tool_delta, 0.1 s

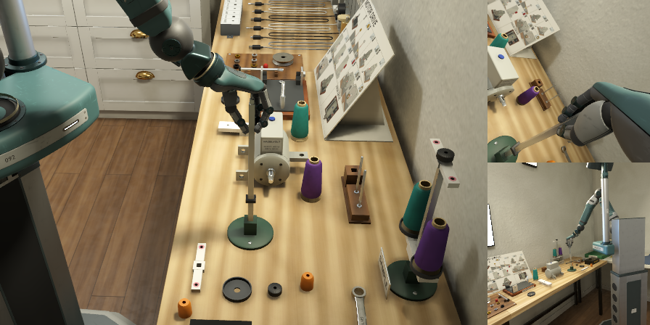R 13 572 885, 16 98 -12, 95 -12 29, 4, tips 15 37 124, 24 55 125, 7 58 125. Base. Camera 848, 0 60 80, 100 0 0

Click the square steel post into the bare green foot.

R494499504500500502496t499511496i499496499m500493497 B500500500
